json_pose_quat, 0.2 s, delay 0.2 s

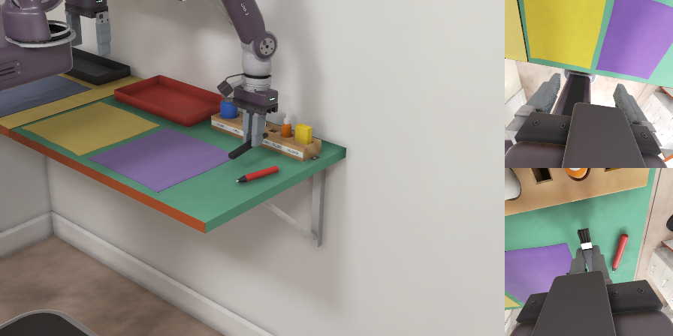R 463 -378 59, -10 -1 -100, 0 -100 1, 15. L 285 -37 253, 0 0 -100, 0 -100 0, 94. Base. Camera -727 -1430 767, 67 59 -44, 66 -75 0
{"right": {"position": [0.463, -0.378, 0.059], "rotation": [0.005, 0.999, 0.001, -0.049], "gripper": 0.015}, "left": {"position": [0.285, -0.037, 0.253], "rotation": [0.001, -1.000, 0.000, 0.002], "gripper": 0.094}, "base": [0.000, 0.000, 0.000]}

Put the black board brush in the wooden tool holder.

{"right": {"position": [0.488, -0.372, 0.104], "rotation": [0.060, 0.989, 0.021, 0.135], "gripper": 0.000}, "left": {"position": [0.284, -0.036, 0.254], "rotation": [0.001, -1.000, 0.000, 0.000]}}
